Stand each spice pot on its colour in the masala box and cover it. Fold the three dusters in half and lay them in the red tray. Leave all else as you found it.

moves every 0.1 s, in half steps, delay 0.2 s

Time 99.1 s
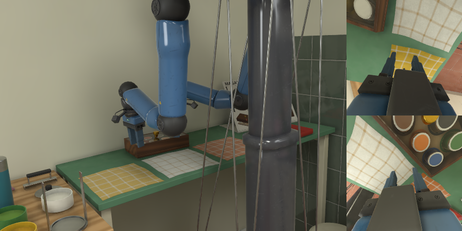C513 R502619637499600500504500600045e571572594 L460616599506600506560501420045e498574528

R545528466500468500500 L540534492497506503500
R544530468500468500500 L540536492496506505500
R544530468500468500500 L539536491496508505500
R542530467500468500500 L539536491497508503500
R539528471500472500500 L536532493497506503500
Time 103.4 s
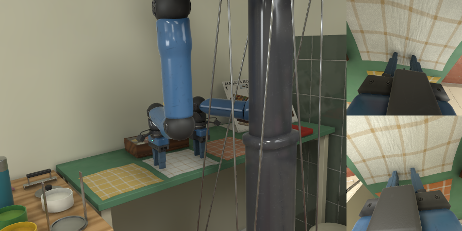C513 R524638620500600500451500587035e593575581 L480638595499600500549500413036e502574519

R499504502500500500494 L498506499500500500496
hold
hold
hold
R499506502500500500495 L500504500500500500496
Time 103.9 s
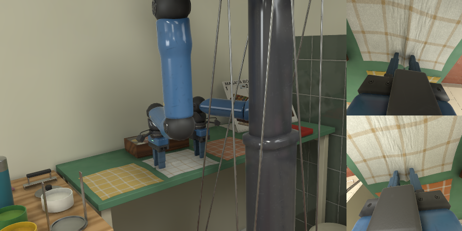C513 R524638620500600500451500587030e593575581 L480638595500600500549500413030e502574519

hold
L497506501500500500497
R500504500
hold
R499506502
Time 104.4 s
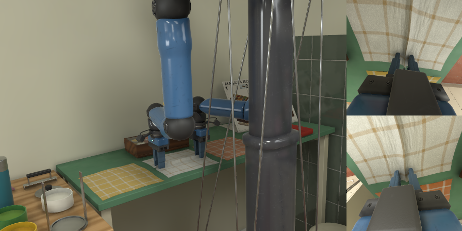C513 R524638620500600500451500587025e593575581 L480638595500600500549500413025e502574519

R499506502500500500495 L500504500500500500496
hold
L499506502500500500497
R499504502
hold
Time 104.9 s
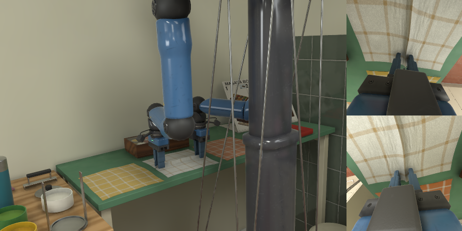C513 R524638620500600500451500587025e593575581 L480638595499600500549500413019e502574519

hold
R499506502500500500494 L498504499501500498496
hold
L500506500500500500500
hold
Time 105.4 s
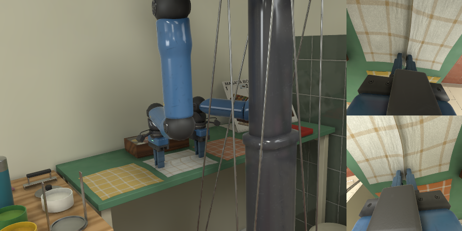C513 R524638620500600500451500587016e593575581 L480638595500600500549500413015e502574519

R500504500500500500494 L500506500500500500496
hold
R500506500498500499497 L497506501500500500497
hold
R500506500500500500506
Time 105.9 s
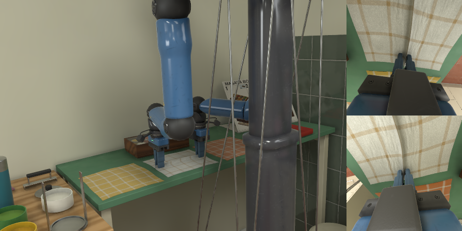C513 R524638620500600500451500587003e593575581 L480638595500600500549500413009e502574519

L497504501
hold
L499506502500500500497
hold
R499500502 L499500502500500500505
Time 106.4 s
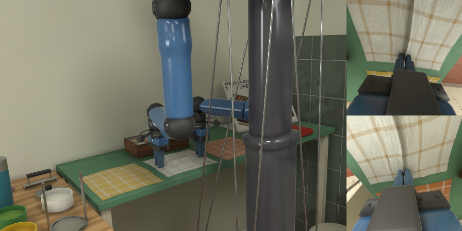C513 R524638620500600500451500587008e593575581 L480638595500600500549500413004e502574519

hold
hold
hold
hold
R500500500500500500495 L500500500500500500497
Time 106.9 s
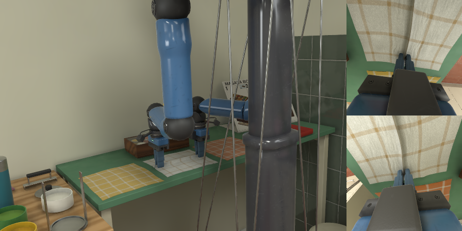C513 R524638620501600500451500587009e593575581 L480638595500600500549500413008e502575519

hold
hold
L500502500500500500505
L501502498500500500497
hold
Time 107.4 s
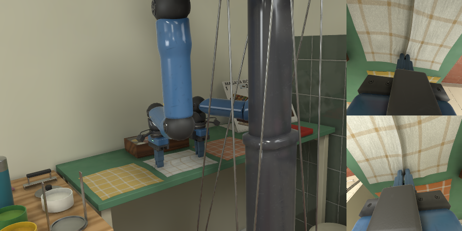C513 R524638620501600500451500587003e593575581 L480638595500600500549500413002e502574519

hold
L500500500500500500505
R500500500500500500490
hold
hold
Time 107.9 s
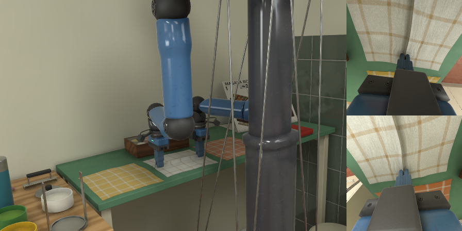C513 R524638621501600500451500587003e593575581 L480638595499600500549500413002e502574519

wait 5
R501502498
hold
hold
R500494500 L500492500500500500490
R500482500502500501500 L500480500502500501500
R500468500503500503500 L500468500
R501460498503500503500 L501460498504500501500
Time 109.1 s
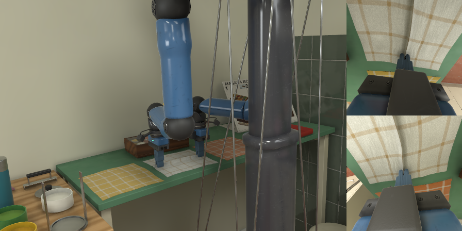C513 R524637620501600500451500587003e593575581 L480637595499600500549500413002e502574518

R500456500 L500456500
R500456500504500501500 L500456500504500501500
R500456500 L500456500
R501456498503500503500 L501456498504500501500
R500456500507500504500 L500456500507500504500
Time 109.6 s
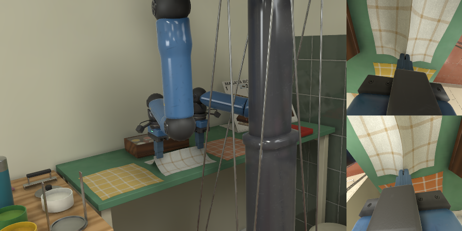C513 R524626620498600504451496587003e595575580 L480625595498600503549504413002e502574517

R500456500511500506500 L500458500511500506500
R500456500514500509500 L500456500514500509500
R500456500514500509500 L500454500514500509500
R500456500515500507500 L500456500515500507500
R500458500515500507500 L497458501515500507500
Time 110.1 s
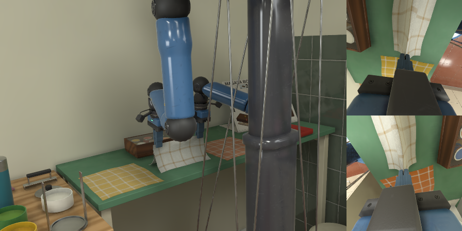C513 R524613620492599513451485586003e598574578 L480613595493599513549514414002e503574512

R500462500513500506500 L498462499512500508500
R500466500511500506500 L500466500510500508500
R500474500507500504500 L502474501509500505500
R502482501505500504500 L500482500
L500490500502500501500
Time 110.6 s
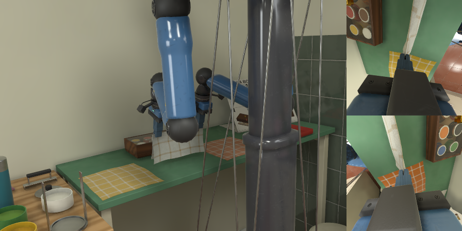C513 R524603620486596524452472584003e601574578 L480603595487596524547527416002e504573508

R500498500502500501500
hold
hold
hold
hold
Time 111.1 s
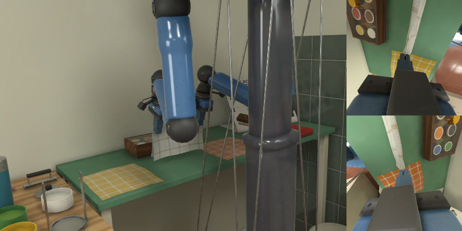C513 R524601620485595526453470583003e602574578 L480601595486596525547529417002e504573507

hold
hold
hold
hold
hold
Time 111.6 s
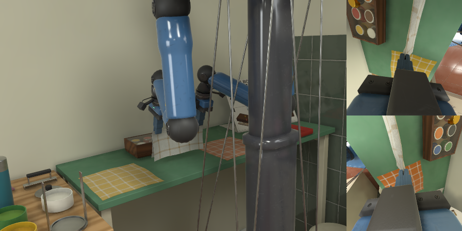C513 R524601620485595526453470583003e602574578 L480601595486596525547529417002e504573507

hold
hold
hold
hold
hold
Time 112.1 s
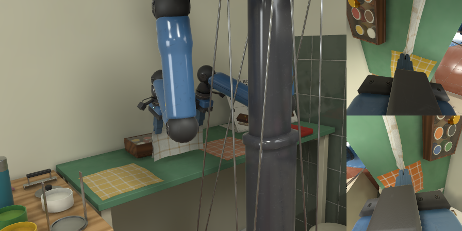C513 R524601620485595526453470583003e602574578 L480601595486596525547529417002e504573507

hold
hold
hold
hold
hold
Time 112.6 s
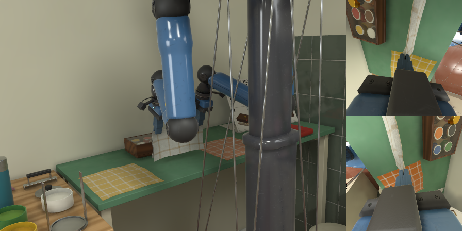C513 R524601620485595526453470583003e602574578 L480601595486596525547529417002e504573507

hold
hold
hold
B500500496
B501499487
L500500500 B503498475
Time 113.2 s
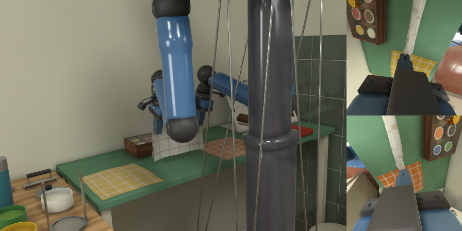C513 R524601620485595526453470583003e602574577 L480601595486596525547529417002e504573508

B504497464
B505496455
B506495446
B506494439
B506494433
